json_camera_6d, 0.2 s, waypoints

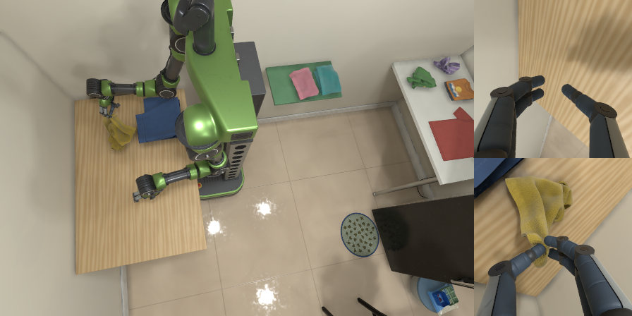R -743 -244 1438, -28 65 70, -31 63 -71, 0, tips 0 -19 142, 12 -5 143, -12 -3 144. L -496 205 1291, -65 40 65, 69 -4 72, 26, tips 0 22 145, 12 -21 147, -12 -21 146. Base. Camera 1524, 9 -29 -95
{"right": {"position": [-0.743, -0.244, 1.438], "rotation": [0.910, 0.415, -0.022, -0.307, 0.634, -0.710], "gripper": 0.000, "thumb": [0.000, -0.019, 0.142], "index": [0.012, -0.005, 0.143], "middle": [-0.012, -0.003, 0.144]}, "left": {"position": [-0.496, 0.205, 1.291], "rotation": [-0.316, -0.916, 0.247, 0.691, -0.044, 0.721], "gripper": 0.026, "thumb": [0.000, 0.022, 0.145], "index": [0.012, -0.021, 0.147], "middle": [-0.012, -0.021, 0.146]}, "base": [0.000, 0.000, 0.000]}

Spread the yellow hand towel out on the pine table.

{"right": {"position": [-0.744, -0.240, 1.396], "rotation": [0.863, 0.500, -0.067, -0.345, 0.488, -0.802], "gripper": 0.000, "thumb": [0.000, 0.005, 0.131], "index": [0.012, -0.022, 0.132], "middle": [-0.012, -0.022, 0.132]}, "left": {"position": [-0.496, 0.205, 1.291], "rotation": [-0.316, -0.916, 0.248, 0.691, -0.043, 0.722], "gripper": 0.027, "thumb": [0.000, 0.023, 0.145], "index": [0.012, -0.021, 0.147], "middle": [-0.012, -0.021, 0.146]}, "base": [0.000, 0.000, 0.000]}
